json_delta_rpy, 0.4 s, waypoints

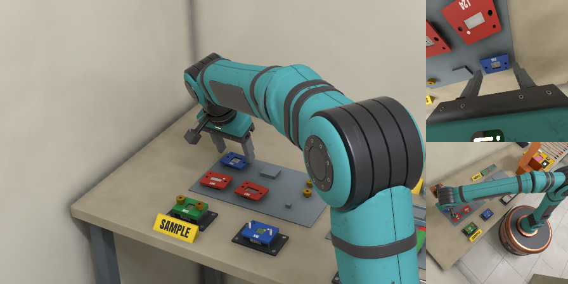R 843 18 37, 23 -28 -93, 77 64 0, 66. Camera -350 348 806, 83 -20 -51, -25 -97 -4

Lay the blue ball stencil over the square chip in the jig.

{"arm": {"position": {"x": -0.1, "y": -0.1, "z": -10.2}, "rotation": {"roll": 0.0, "pitch": 0.1, "yaw": 0.0}}}
